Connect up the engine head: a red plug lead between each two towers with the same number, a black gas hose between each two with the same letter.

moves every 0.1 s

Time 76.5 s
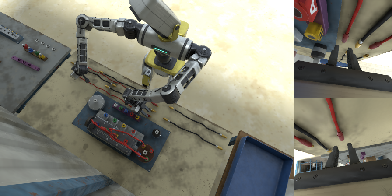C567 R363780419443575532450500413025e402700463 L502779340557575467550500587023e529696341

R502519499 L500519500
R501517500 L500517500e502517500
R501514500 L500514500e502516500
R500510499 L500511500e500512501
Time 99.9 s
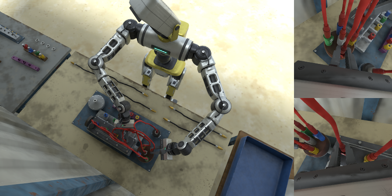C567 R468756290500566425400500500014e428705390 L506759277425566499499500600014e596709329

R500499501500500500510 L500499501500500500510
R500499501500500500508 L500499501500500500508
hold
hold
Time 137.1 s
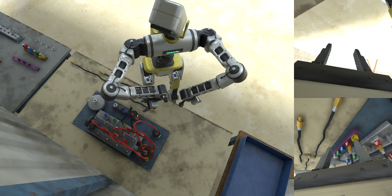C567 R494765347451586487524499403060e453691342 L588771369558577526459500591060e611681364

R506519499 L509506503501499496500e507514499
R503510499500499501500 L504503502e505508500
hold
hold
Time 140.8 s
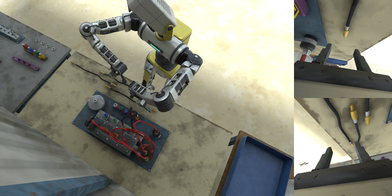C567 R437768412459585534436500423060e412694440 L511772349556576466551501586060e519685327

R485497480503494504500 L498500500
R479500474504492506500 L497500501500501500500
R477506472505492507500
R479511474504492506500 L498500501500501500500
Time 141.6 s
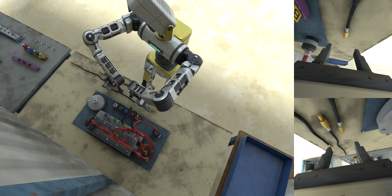C567 R425772397444575534449501414060e417696428 L510772349556576466552501585060e518686327

hold
R501506498499499501465 L501506499501500499465
R501512497 L502512498501499499500
R502517496499498500500 L503516498500498500500
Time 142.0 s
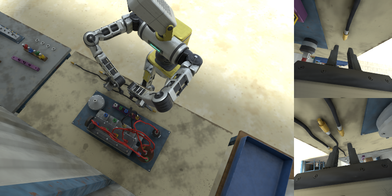C567 R425775396443575533450499413025e417698427 L510775348557575467551499586025e518688327

R502518497 L503518499500497500500e501517497
R501519498500499500500 L502519500e504525495
R500520498500499500500e505509493 L501519499500499500500e503521497
R500517498 L501517499
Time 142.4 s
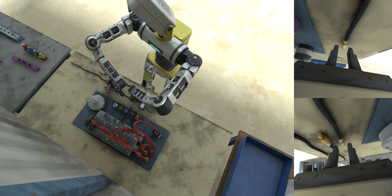C567 R425784395442575531452499412025e419702425 L511784348558575468549499587025e519696326

R500513499 L501514500
R501510500 L500510501
R500506500 L500506501e503508498
L500503500
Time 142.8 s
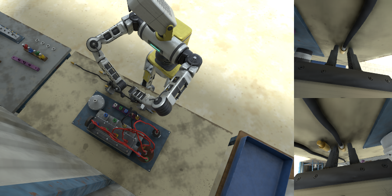C567 R426787394442575531452499413025e420705424 L511787348558575468549500587025e518700326

hold
hold
R500502500500500500475 L500502500501500500475
hold
hold
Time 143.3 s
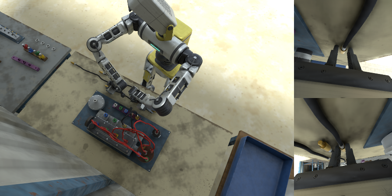C567 R426787395442575531452499412015e420705424 L511787348558575468549500587025e518700326

hold
hold
hold
hold
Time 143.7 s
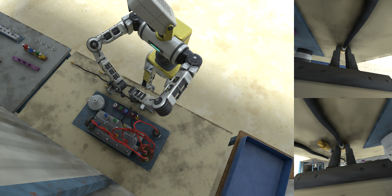C567 R426787395442575532452499413014e420705423 L511787348558575468549500587014e518700326

hold
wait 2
R500495499498500496500 L500495501502499503500
R501487498496500493500 L498488502504498507500
R503478496494500490500 L495481502506498510500
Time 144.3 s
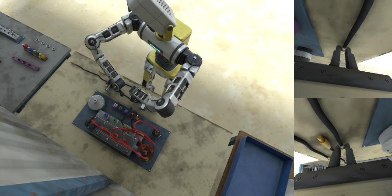C567 R426785394446579529452499413014e418703426 L510785348554579471548500588014e521698324

R505474495493501488500 L494477503507498512500
R506473492492501486500 L492476503507497514500
R506474491491501484500 L491477503508495515500
R505477489491502484500 L490479503508494516500
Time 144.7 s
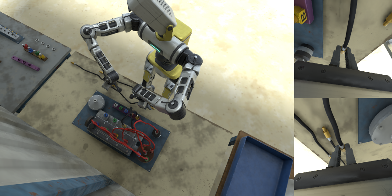C567 R429772391467593518450499413014e413695437 L507774350535592484542499591014e534689318

R504479487491502484500 L490481503507495516500
R504481485491501484500 L489483504507495516500
R504483484490501484500 L488485504507494516500
R504485482490502485500 L487487503506493516500
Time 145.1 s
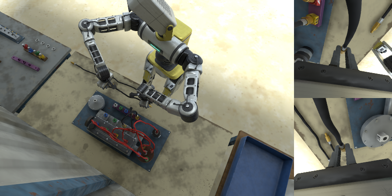C567 R430764384491599505448499415014e410694446 L502766351512599496535500594014e548686314

R504486480490502485500 L487488503506493516500e525495498
R503487478491502485500e499502506 L486489504505493516500e523498498
R503488476491502485500e499503504 L485490504505492516500
R503489473490502486500e500505499 L484492505505492515500
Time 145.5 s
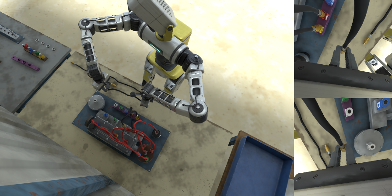C567 R432758374513599491445500416014e409695449 L495762353488599503523499597014e558686313

R503492471490503486500 L483493504504491515500
R504493469490503486500 L481494503502491516500
R505494468490503487500 L479495503502490516500
R506495467491503488500 L477496502502489515500
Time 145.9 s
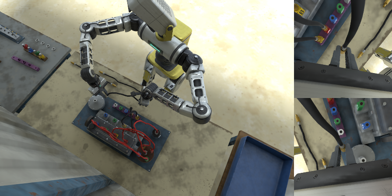C567 R434755362530593478442499419014e410700446 L488759354468595504511500599014e563688313

R507496467491502488500 L475497501501489515500
R509497466491503488500 L472498499500489514500
R511499466491503489500 L470499497500489514500
R513500467491503490500e508513482 L468499496499488514500
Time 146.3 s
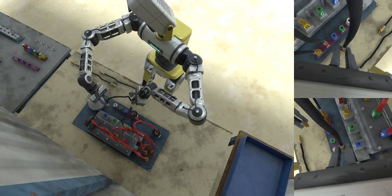C567 R438754346546581463438499421014e413706439 L474758354446584496492500600014e560694312

R514501468492503491500e509513482 L467500495498487514500
R514502468492503491500e510513482 L466502493498487513500
R514505469493503492500 L467506492498487512500
R513507473494503493500 L471508492497487511500e475522506
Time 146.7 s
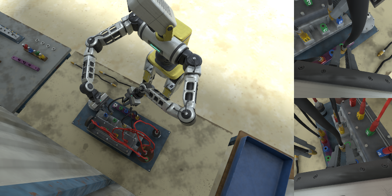C567 R444756332554570453435499424014e417712431 L460760351434572481473499596014e550702313

R511508478495503495500 L477511494497489509500e477519507
R507509485497502497500 L485512496498492506500
R503508491 L492511498498494503500
R501505496 L497507499499497502500
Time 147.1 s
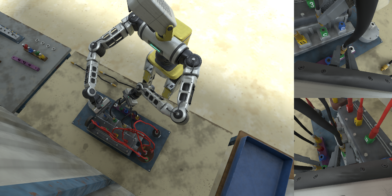C567 R447759326556566449433499426014e421716426 L454765349431566471462500592014e542710316

R500502499500501500500
hold
hold
R500506501 L501504500
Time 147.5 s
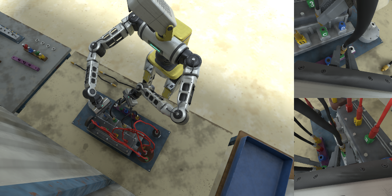C567 R447760326556566449433499426014e421717426 L454765349430566471462500592014e542710316

R500511501 L501509500
R500512500 L500511500
R500510500 L500510500
R500511501501500500500 L501510500500500499500
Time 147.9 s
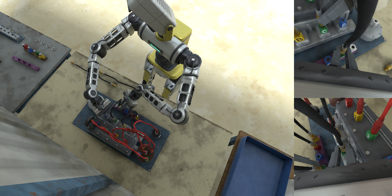C567 R447764326556566449433500426014e422719426 L454769349430566471462500592014e542713316

R500512501 L501511500500500498500
R500509501 L501508500
hold
R500508501502499501500
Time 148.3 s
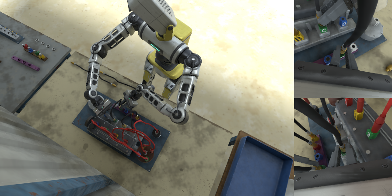C567 R447766326556565448433499426014e423720425 L454770349430566471462500592014e542714317

hold
hold
R500514501503500501500 L502512499
R499520502 L502518499501500497500
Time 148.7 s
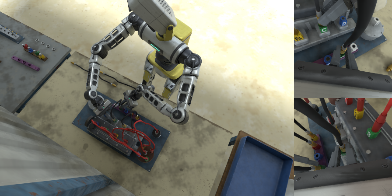C567 R447766326556565449433500426014e423721425 L454771349430565471462501592014e542715317

R499525502504500501500 L503522498502499495500e497504502
R499532503505500502500 L504527498503499494500e496503502
R499532503506500502500 L504527498e497505502
L504526498503500493500e498506502
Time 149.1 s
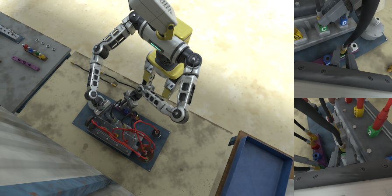C567 R447768326556565449432500426015e424722424 L454773349429564470462500592014e542715317

hold
hold
hold
R499512502503499502500 L502509499502499496500
R500500501501499501500 L501500500501500498500
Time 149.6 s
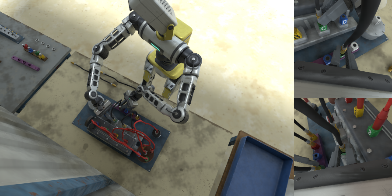C567 R447768326556565448432500426014e424722425 L454773349430565471462500592014e542716317

R500498501500499501500 L501497500501500499500
R500497500
hold
hold
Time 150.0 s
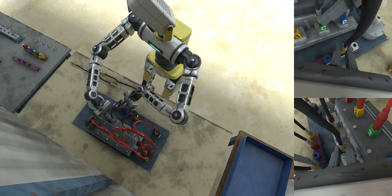C567 R447768326556565449433500426014e424722425 L454773349430565471462500592014e542716317

R500499500500500500500 L500499500
hold
hold
hold
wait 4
